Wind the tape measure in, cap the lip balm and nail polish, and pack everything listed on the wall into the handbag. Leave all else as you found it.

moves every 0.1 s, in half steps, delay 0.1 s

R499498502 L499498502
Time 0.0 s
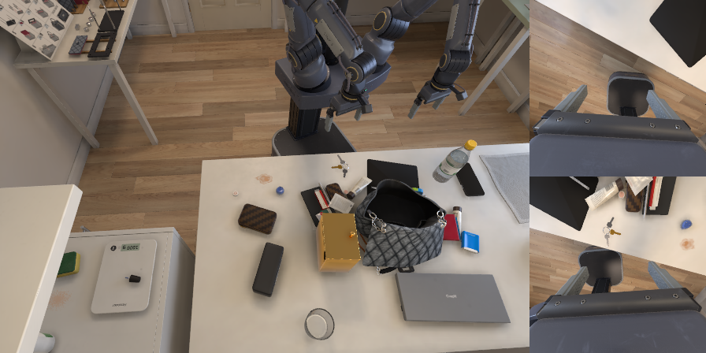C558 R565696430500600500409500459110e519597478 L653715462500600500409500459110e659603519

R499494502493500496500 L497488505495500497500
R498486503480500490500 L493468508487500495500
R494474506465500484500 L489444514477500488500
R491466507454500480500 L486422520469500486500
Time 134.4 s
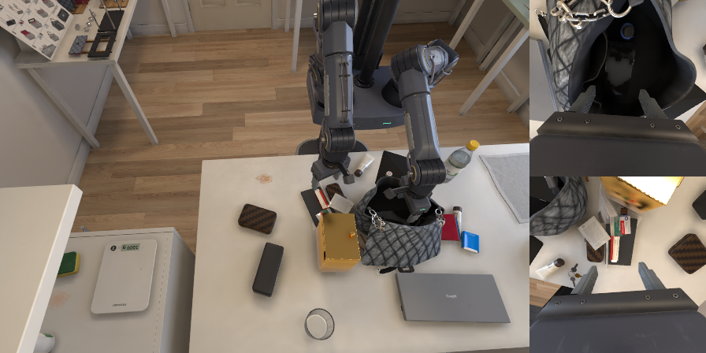C558 R552719380500600501418500443075e546606437 L616719361514599501491500600080e604636435

R577574488498438499500 L594440486499516509500
R562558490498452499500 L618476482501518510500
R543540495498466499500 L623498480500520512500
R520518498498484499500 L616530481498520511500
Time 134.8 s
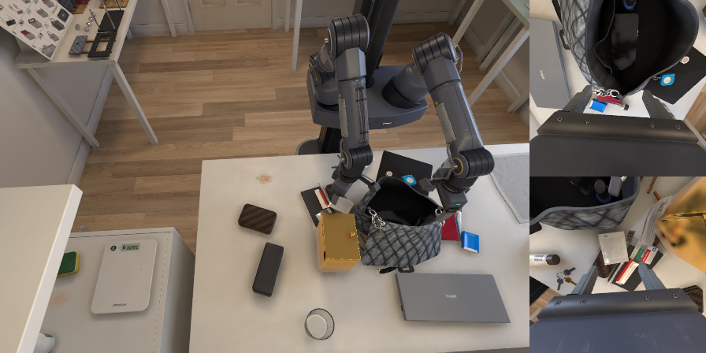C558 R565732378500600500444500417075e551614427 L638711357507600500504499600107e618628430

L604556485499518509500
R502498501500500500500 L583578489500514507500
L568590492500510504500
L540578496499506502500
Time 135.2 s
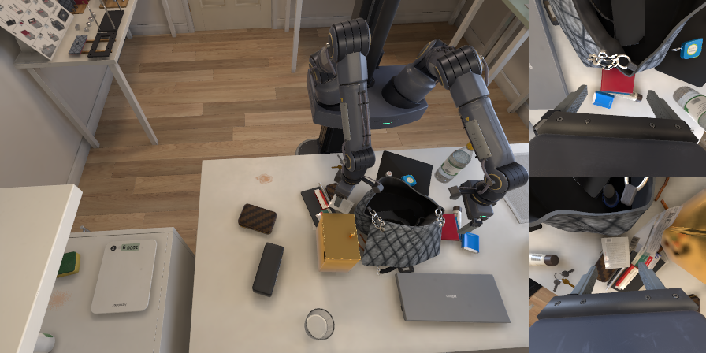C558 R566733378500600500446500416075e552614427 L657726354501600500514500599110e630634420

L517560499
L502530501
L499510502500500500500
R499498502 L499498502
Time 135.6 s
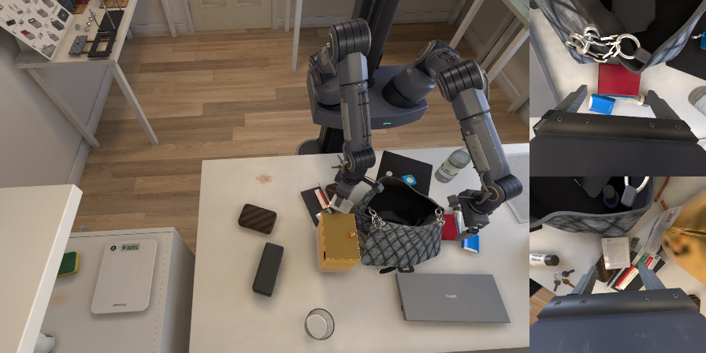C558 R566733378500600500445500416075e552614427 L659735353501600500516500599110e632638417

hold
hold
hold
L499498502
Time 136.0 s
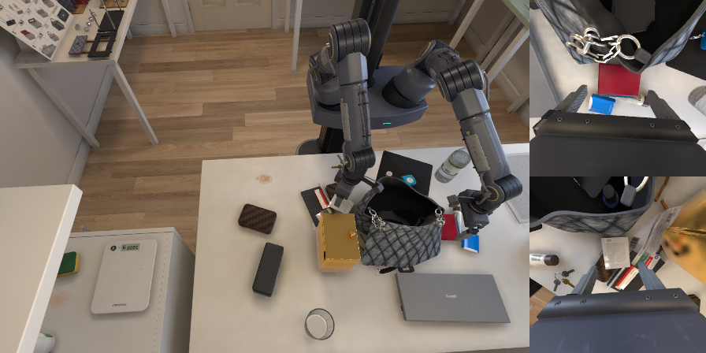C558 R566732378500600500445500416075e552614427 L659735353501600500516500599110e632638417

hold
L499498502
L499498502
hold
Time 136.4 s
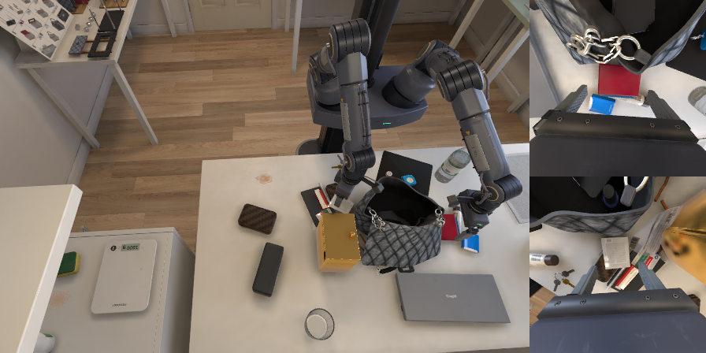C558 R566732378500600500445500416075e552614427 L659735353501600500516500599110e632638417

hold
R500520504
R499542506 L501502503501500503500
R499552506 L500520504500500512500
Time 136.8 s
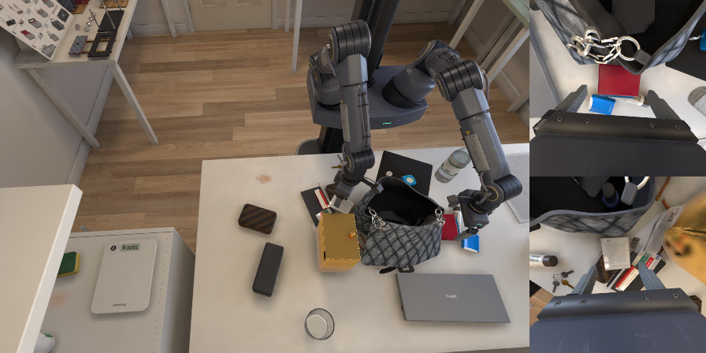C558 R566737378500600500445500416075e552616424 L658735353500600500516500599110e632638417

R500548504 L499538506502500520500
R500542504499500502500 L500548507502500520500
R499532502 L499548506502500515500
R499520502 L500542504501500510500
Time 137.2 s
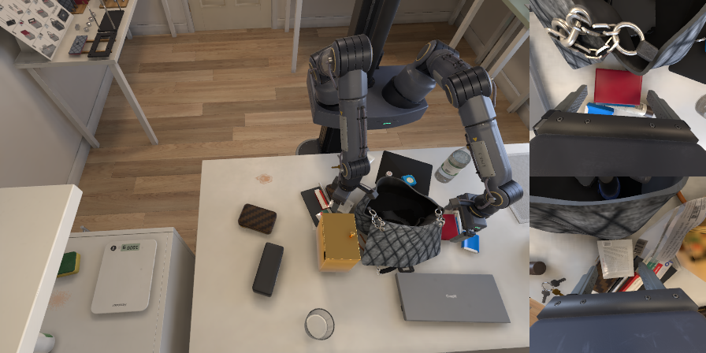C558 R566746378499600500445500416075e554622420 L658744354487599502516500599110e639643413

R499510502498500499497 L501530503500500504497
L499514502
hold
hold
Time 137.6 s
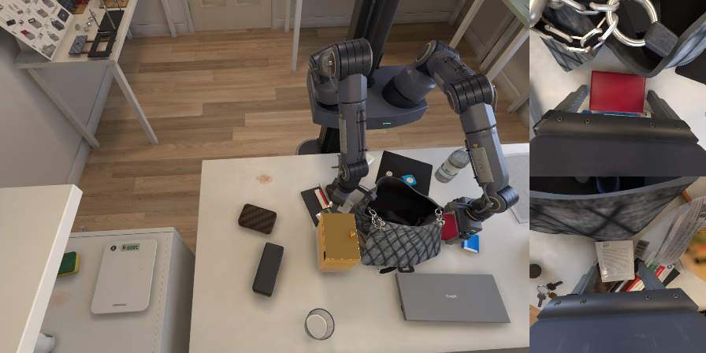C558 R566747378500600500445500416072e554622419 L658748354485599502516500599107e640645412

R499500502500500500497 L501498503498500499497
hold
R499500502500500500497 L502498501500500500497
L500498500
